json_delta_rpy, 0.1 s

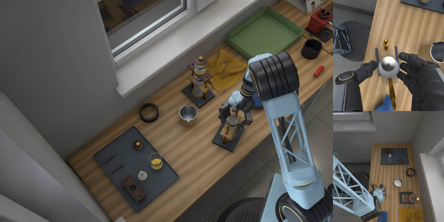R 409 -348 172, 10 34 -93, 96 -27 1, 62, tips 0 -43 176, 30 35 178, 0 42 178, -30 36 178. Camera 340 422 1564, 24 -43 -87, -91 -41 -5

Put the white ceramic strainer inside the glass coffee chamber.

{"arm": {"grip": 0.39, "index": {"index_x": 0.0, "index_y": 1.1, "index_z": 0.1}, "ring": {"ring_x": 0.0, "ring_y": 1.3, "ring_z": 0.1}}}
